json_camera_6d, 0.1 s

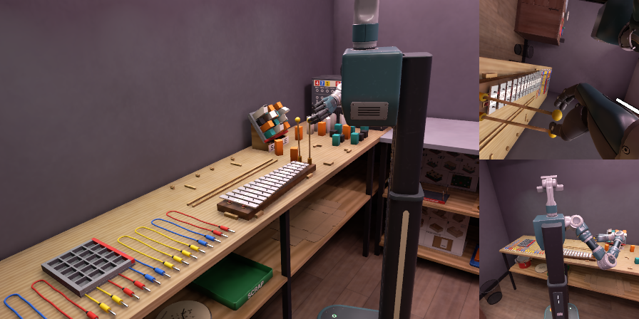R 317 -175 1689, -85 50 17, -7 23 -97, 33, tips 15 23 124, 24 70 125, 6 71 125, -10 40 66, -21 40 59. Base. Camera 670, -6 -94 -34
{"arm": {"position": [0.317, -0.175, 1.689], "rotation": [0.521, 0.839, 0.159, -0.066, 0.226, -0.972], "gripper": 0.033, "thumb": [0.015, 0.023, 0.124], "index": [0.024, 0.070, 0.125], "middle": [0.006, 0.071, 0.125], "ring": [-0.010, 0.040, 0.066], "little": [-0.021, 0.040, 0.059]}, "base": [0.000, 0.000, 0.000]}

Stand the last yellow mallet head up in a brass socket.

{"arm": {"position": [0.325, -0.180, 1.688], "rotation": [0.521, 0.839, 0.159, -0.066, 0.226, -0.972], "gripper": 0.033, "thumb": [0.015, 0.023, 0.124], "index": [0.024, 0.071, 0.125], "middle": [0.006, 0.071, 0.125], "ring": [-0.010, 0.040, 0.066], "little": [-0.021, 0.039, 0.060]}, "base": [0.000, 0.000, 0.001]}
